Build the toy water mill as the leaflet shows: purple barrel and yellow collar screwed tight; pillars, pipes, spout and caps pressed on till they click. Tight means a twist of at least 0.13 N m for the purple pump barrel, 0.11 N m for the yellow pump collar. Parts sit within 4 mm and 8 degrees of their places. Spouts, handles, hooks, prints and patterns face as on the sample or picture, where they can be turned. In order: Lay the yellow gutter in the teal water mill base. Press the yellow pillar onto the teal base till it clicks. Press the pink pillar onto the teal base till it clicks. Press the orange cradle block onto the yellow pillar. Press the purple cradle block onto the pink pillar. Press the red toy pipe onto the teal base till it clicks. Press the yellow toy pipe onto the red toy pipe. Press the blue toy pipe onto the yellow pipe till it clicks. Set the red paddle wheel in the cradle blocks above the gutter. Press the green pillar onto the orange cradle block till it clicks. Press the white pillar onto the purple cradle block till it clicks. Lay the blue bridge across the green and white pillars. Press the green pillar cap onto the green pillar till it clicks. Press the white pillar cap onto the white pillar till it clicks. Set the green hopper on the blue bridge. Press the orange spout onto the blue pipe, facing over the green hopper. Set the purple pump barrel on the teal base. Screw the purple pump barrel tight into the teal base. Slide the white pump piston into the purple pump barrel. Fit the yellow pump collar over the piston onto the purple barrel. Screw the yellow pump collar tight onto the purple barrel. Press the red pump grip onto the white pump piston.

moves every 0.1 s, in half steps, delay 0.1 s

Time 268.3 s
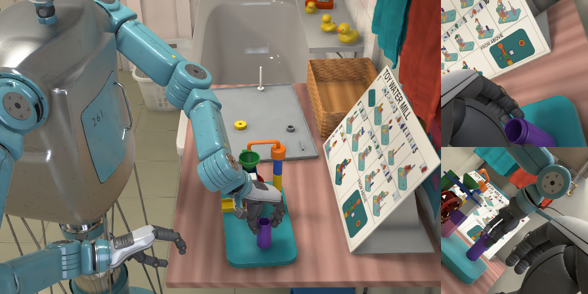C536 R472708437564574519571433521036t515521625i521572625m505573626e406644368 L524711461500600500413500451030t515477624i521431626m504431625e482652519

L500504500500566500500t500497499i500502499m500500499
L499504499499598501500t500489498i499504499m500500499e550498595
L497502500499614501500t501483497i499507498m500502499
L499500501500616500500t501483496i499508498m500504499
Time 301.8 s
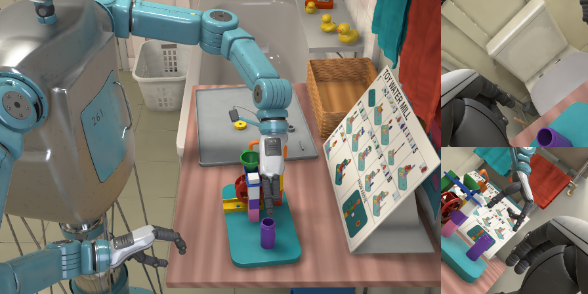C536 R472708437564574519571433521036t515521625i521572625m505573626e406644368 L526692465500600501497499600063t515505625i516398625m506456587e500634554

Lm500500497
Lm500500498
L500490506t501490502i500505502
L501468516499498501500t501484502i500511502
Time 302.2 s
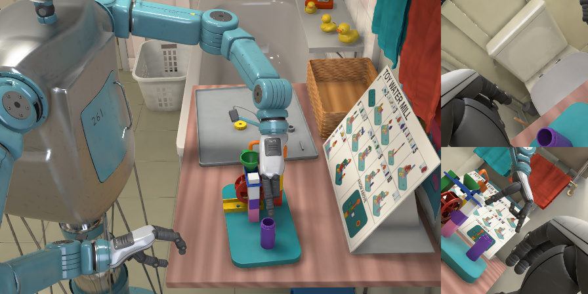C536 R472708437564574519571433521036t515521625i521572625m505573626e406644368 L526692465500600501497499600072t515513623i515395624m506457575e500634554

L504442534499494501500t500485501i500511501
L504420558500490500500t500489500i500512500e505448565
L504412580500486500500t500491499i500510499e500442586
L505418598499482501500t500488500i500511500e489450601
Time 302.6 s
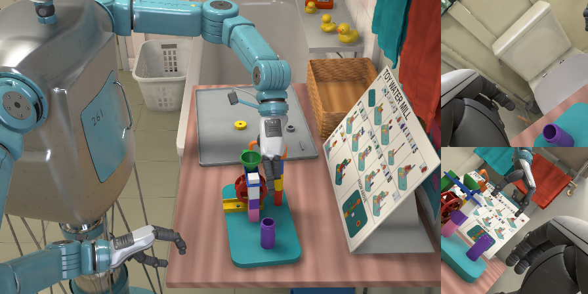C536 R472708437564574519571433521036t515521625i521572625m505573626e406644368 L526681472501600500493500600049t515496625i515408626m506457574e501627563

L505432611499480501500t500487500i500512500e479462608
L505444619499478501500t500499500i500505500e469474609
L504460625499478501500t500496500i500505500m500500499e456480612
L506472629500478500500t500502500i500501500m500499500
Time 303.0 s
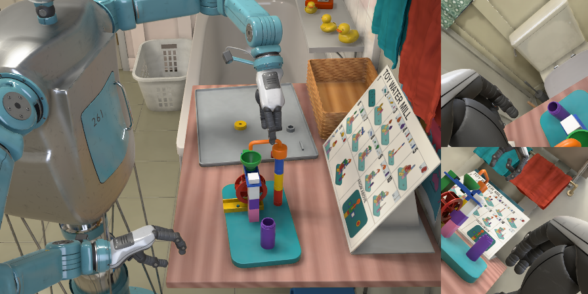C536 R472708437564574519571433521036t515521625i521572625m505573626e406644368 L527666494501600499479502598030t515484625i515421625m506457574e496619585

L507482631500476500500t500497500i500505500m500500501
L507492631499476501500t500496500m500500501
L507500631499476501500i500504500
L504506631500476500500t500493499i500507499m500500499
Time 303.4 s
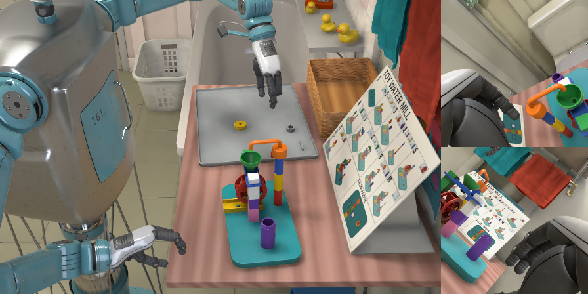C536 R472708437564574519571433521036t515521625i521572625m505573626e406644368 L528661522501600497463503593027t515483625i515425625m506456575e484618607

L504512631500476500500t500499500i500501500
L506518629500476500500
L507524628500478500500t500501500
L507528628500478500500
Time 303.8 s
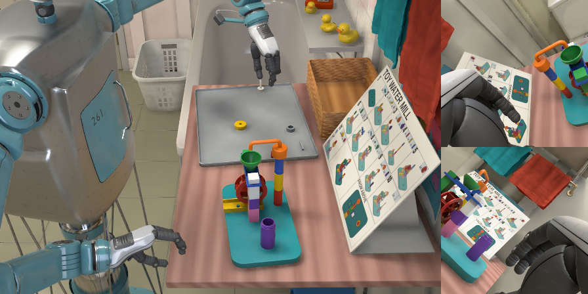C536 R472708437564574519571433521036t515521625i521572625m505573626e406644368 L529663549502600497447504585022t515479624i515428625m506456574e466620623

L507530628500476500500
L506534626500476500500
L504538625500478500500
L504540625499478499500
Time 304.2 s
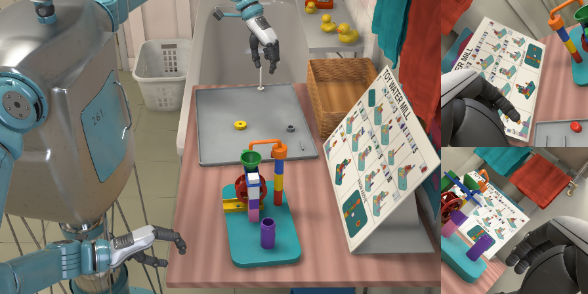C536 R472708437564574519571433521036t515521625i521572625m505573626e406644368 L531671580503600496432505573023t515479624i515427625m506456574e449622631

L506544624499478499500
L506546624501476499500
L506548621501476499500
L505550619500478497500
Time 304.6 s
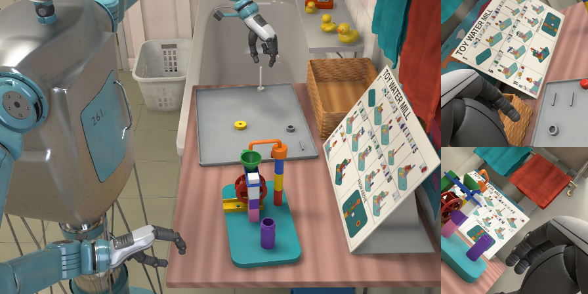C536 R472708437564574519571433521036t515521625i521572625m505573626e406644368 L532680606505600496421506561023t515479624i515427625m506456574e442621633

L505552619499478499500
L505554619500478500500
L507554612501480499500
L505550598501482499500
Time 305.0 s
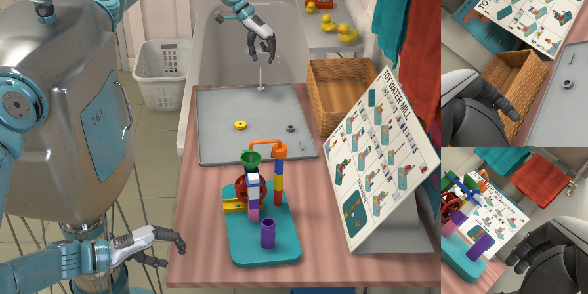C536 R472708437564574519571433521036t515521625i521572625m505573626e406644368 L533691631506600496412507547023t515479624i515427625m506456574e445623632

L503540581501484499500
L502530560501488499500
L502518538
L502508517
